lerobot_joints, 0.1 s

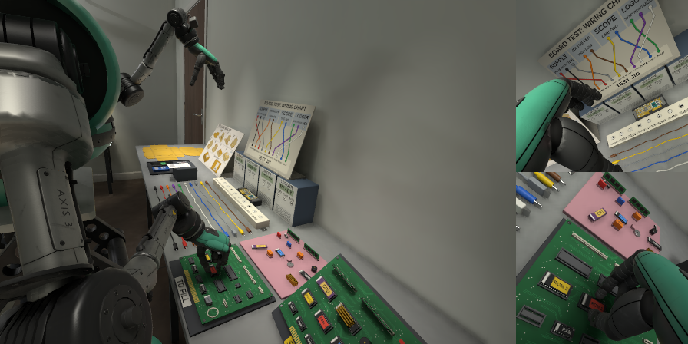R joints 5 46 -56 127 -10 -77 76, 308 -132 28, -1 -2 -100, 99 -13 -1, 5, tips 15 32 124, 16 62 126, 6 44 67, -10 41 60, -22 40 53. L joints 73 54 -28 114 67 -111 38, 451 264 498, -1 0 -100, -100 0 1, 96, tips 15 12 123, 21 -106 124, 4 -106 125, -13 -107 122, -28 -104 102. Torso joints 341. Base. Camera 79 -610 478, 56 77 -31, 82 -57 9
{"right_j1.pos": 4.8, "right_j2.pos": 46.5, "right_j3.pos": -56.5, "right_j4.pos": 126.7, "right_j5.pos": -9.7, "right_j6.pos": -77.2, "right_j7.pos": 75.8, "right_grip.pos": 6, "right_thumb_x.pos": 14.6, "right_thumb_y.pos": 32.4, "right_thumb_z.pos": 124.2, "right_index_x.pos": 15.7, "right_index_y.pos": 61.5, "right_index_z.pos": 125.6, "right_middle_x.pos": 6.5, "right_middle_y.pos": 44.0, "right_middle_z.pos": 66.9, "right_ring_x.pos": -9.6, "right_ring_y.pos": 41.1, "right_ring_z.pos": 59.6, "right_little_x.pos": -21.7, "right_little_y.pos": 40.1, "right_little_z.pos": 53.4, "left_j1.pos": 73.2, "left_j2.pos": 54.0, "left_j3.pos": -27.8, "left_j4.pos": 113.6, "left_j5.pos": 66.5, "left_j6.pos": -111.3, "left_j7.pos": 38.2, "left_grip.pos": 100, "left_thumb_x.pos": 15.0, "left_thumb_y.pos": 12.0, "left_thumb_z.pos": 123.1, "left_index_x.pos": 21.1, "left_index_y.pos": -105.7, "left_index_z.pos": 124.2, "left_middle_x.pos": 4.0, "left_middle_y.pos": -106.2, "left_middle_z.pos": 125.3, "left_ring_x.pos": -12.5, "left_ring_y.pos": -106.9, "left_ring_z.pos": 121.5, "left_little_x.pos": -28.1, "left_little_y.pos": -104.4, "left_little_z.pos": 102.2, "t1.pos": 341.4, "forward.pos": 0.0, "left.pos": 0.0, "turn_left.pos": 0.0}

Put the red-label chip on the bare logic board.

{"right_j1.pos": 6.2, "right_j2.pos": 48.0, "right_j3.pos": -55.7, "right_j4.pos": 129.1, "right_j5.pos": -6.7, "right_j6.pos": -77.1, "right_j7.pos": 72.6, "right_grip.pos": 14, "right_thumb_x.pos": 14.7, "right_thumb_y.pos": 27.2, "right_thumb_z.pos": 124.2, "right_index_x.pos": 14.8, "right_index_y.pos": 66.7, "right_index_z.pos": 125.5, "right_middle_x.pos": 6.5, "right_middle_y.pos": 43.0, "right_middle_z.pos": 69.9, "right_ring_x.pos": -9.6, "right_ring_y.pos": 40.1, "right_ring_z.pos": 62.6, "right_little_x.pos": -21.7, "right_little_y.pos": 40.1, "right_little_z.pos": 56.4, "left_j1.pos": 73.2, "left_j2.pos": 54.0, "left_j3.pos": -27.8, "left_j4.pos": 113.6, "left_j5.pos": 66.5, "left_j6.pos": -111.3, "left_j7.pos": 38.2, "left_grip.pos": 100, "left_thumb_x.pos": 15.0, "left_thumb_y.pos": 12.0, "left_thumb_z.pos": 123.1, "left_index_x.pos": 21.1, "left_index_y.pos": -105.7, "left_index_z.pos": 124.2, "left_middle_x.pos": 4.0, "left_middle_y.pos": -106.2, "left_middle_z.pos": 125.3, "left_ring_x.pos": -12.5, "left_ring_y.pos": -106.9, "left_ring_z.pos": 121.5, "left_little_x.pos": -28.1, "left_little_y.pos": -104.4, "left_little_z.pos": 102.2, "t1.pos": 341.5, "forward.pos": -0.1, "left.pos": 0.0, "turn_left.pos": 0.0}
